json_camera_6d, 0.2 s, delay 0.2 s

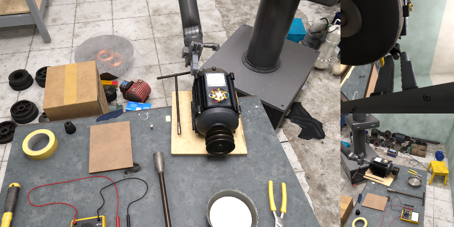R 90 -160 1039, -2 78 -62, 17 -61 -77, 13. Camera 871, -1 -62 -78
{"arm": {"position": [0.090, -0.160, 1.039], "rotation": [0.985, 0.126, 0.122, 0.174, -0.611, -0.773], "gripper": 0.013}}

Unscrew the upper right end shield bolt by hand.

{"arm": {"position": [0.091, -0.161, 1.038], "rotation": [0.860, 0.336, 0.384, 0.510, -0.534, -0.674], "gripper": 0.007}}
